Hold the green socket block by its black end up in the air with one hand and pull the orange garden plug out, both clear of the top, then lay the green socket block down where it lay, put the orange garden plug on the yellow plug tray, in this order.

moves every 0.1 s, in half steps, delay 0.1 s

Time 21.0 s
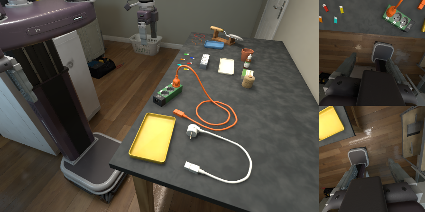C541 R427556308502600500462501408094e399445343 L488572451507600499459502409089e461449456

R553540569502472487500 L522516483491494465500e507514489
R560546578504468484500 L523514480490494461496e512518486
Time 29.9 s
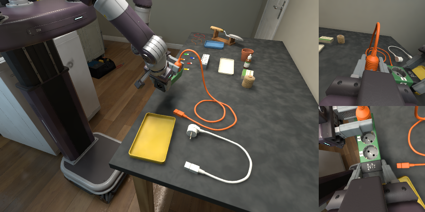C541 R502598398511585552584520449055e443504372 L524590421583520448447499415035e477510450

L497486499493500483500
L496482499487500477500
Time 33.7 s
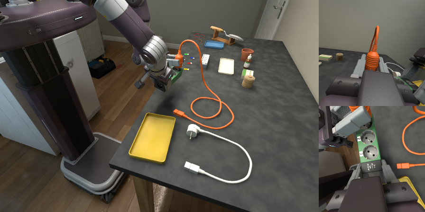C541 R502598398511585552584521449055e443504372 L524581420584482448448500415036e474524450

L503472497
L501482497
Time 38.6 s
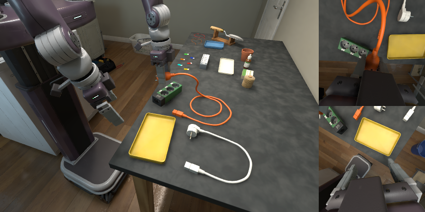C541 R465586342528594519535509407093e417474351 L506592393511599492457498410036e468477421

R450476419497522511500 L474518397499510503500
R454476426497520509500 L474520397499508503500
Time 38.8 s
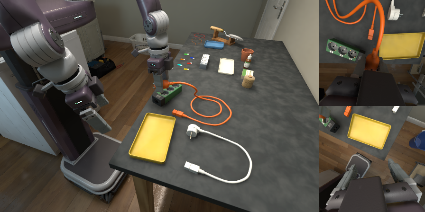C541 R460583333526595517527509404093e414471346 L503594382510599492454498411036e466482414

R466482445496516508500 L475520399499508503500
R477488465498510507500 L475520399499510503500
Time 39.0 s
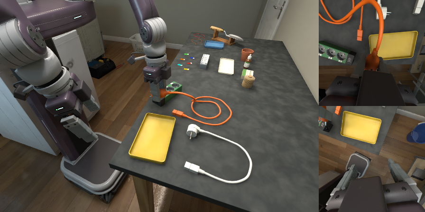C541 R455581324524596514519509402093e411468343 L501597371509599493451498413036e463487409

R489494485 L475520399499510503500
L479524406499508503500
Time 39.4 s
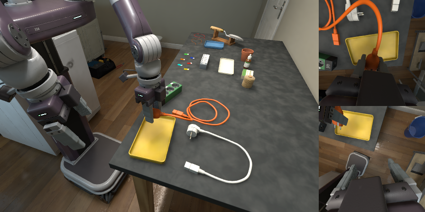C541 R452579319522597512515509402093e410467341 L496602349506600493446498416036e458504399

L502566512496504499500
L508562533
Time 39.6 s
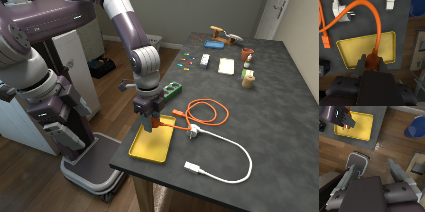C541 R452579319522597512515509402093e410467341 L495608346505600493444497417036e457515399

L507548529
L500532515500500500500
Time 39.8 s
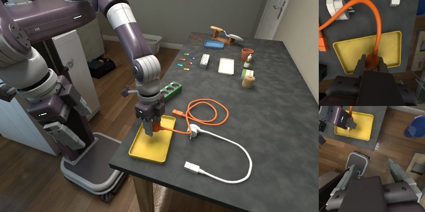C541 R452579319522597512515509402093e410467341 L496615349506600492444497417036e458519400

L499514504
hold
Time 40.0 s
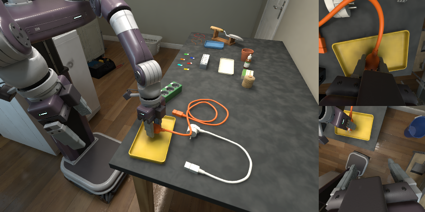C541 R452579320522597512515509401093e410467341 L496619351506600492444497417036e458523401

hold
hold
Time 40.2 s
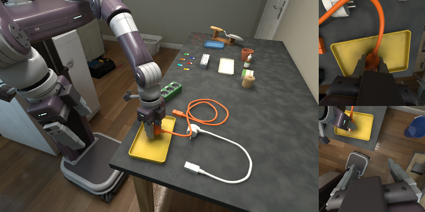C541 R452579319522597512515509402093e410467341 L496620350506600492444497417036e458524401

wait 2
R499498504 L499498504
R500498506 L500498506
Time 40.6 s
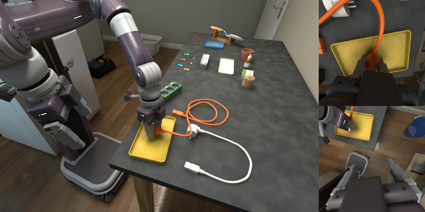C541 R452579319522597512515509402093e410467341 L496620351506600492444497417036e458524401

hold
L499496504
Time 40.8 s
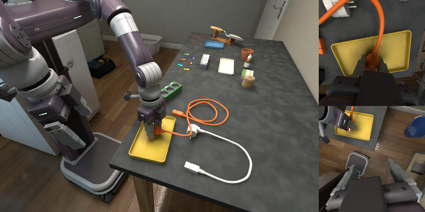C541 R452579320522597512515509402093e411467341 L496620351506600492444497417036e458524401

hold
hold
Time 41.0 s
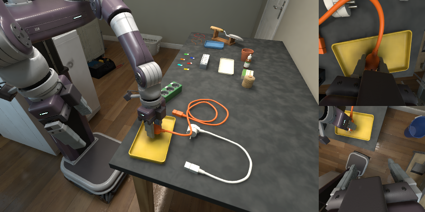C541 R452579320522597512515509402093e411467341 L497620351506600492444497417036e458524402

hold
L499498503500500500510
L499498503500500500507
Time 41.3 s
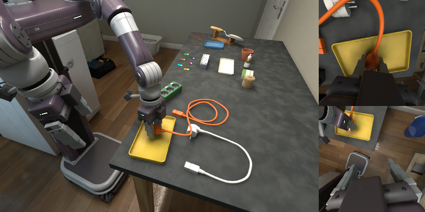C541 R452579320522597512515509402093e411467341 L497620351506600492444497417036e458524401

hold
hold
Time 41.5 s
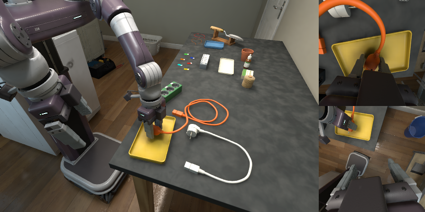C541 R452579320522597512515509402093e411467341 L497620351506600492444497417043e458524402

L497492505
L497480505
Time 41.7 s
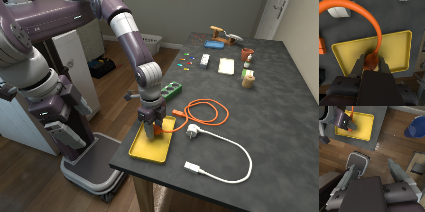C541 R452579320522597512515509402093e411467341 L497620351506600492444497417043e458524401

L497464505498500501509
L496446508
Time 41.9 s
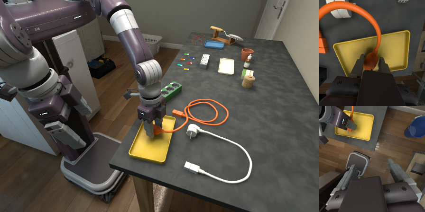C541 R452579320522597512515509402093e411467341 L496617351506600492444497417046e458521401

L496426508500500500513
L495412506
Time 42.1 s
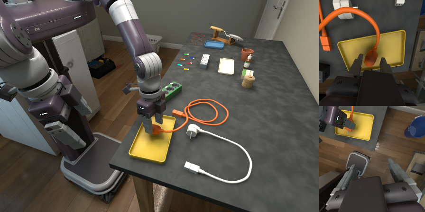C541 R452579320522597512515509402093e411467341 L496611351506599491444496417064e459514401

L494406506503500501511
L496410508
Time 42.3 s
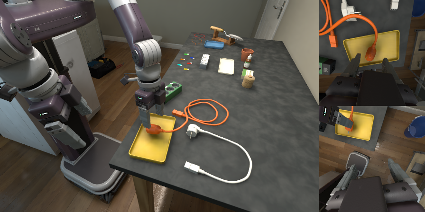C541 R452579320522597512515509402093e411467341 L496602352506599491444496417076e459504400

L496424508501500502504
L497446505
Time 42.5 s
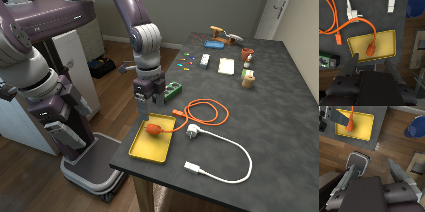C541 R452579320522597512515509402093e411467341 L496593352506599492444497417080e458495401

L499468503
L499486503
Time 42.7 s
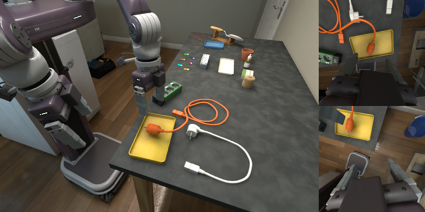C541 R452579320522597512515509402093e411467341 L495588352506599492444496417080e458490402

hold
hold
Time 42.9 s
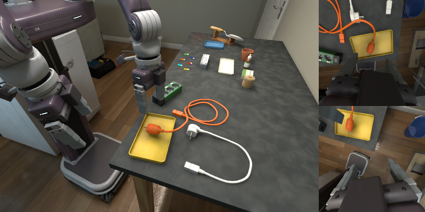C541 R452579320522597512515509402093e411467341 L495587352505600492444496417080e458489402

hold
hold
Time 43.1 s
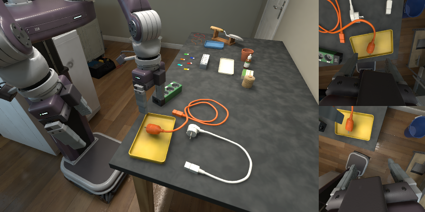C541 R452579320522597512515509402093e411467341 L495587352505600492444496417080e458489402

hold
hold
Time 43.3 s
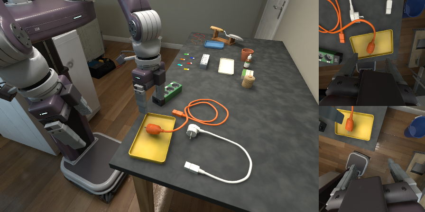C541 R452579320522597512515509402093e411467341 L495587352505600492444496417080e458489402

hold
hold
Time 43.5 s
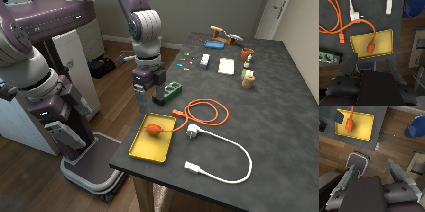C541 R452579320522597512515509402093e411467341 L495587352505600492444496417080e458489402

done
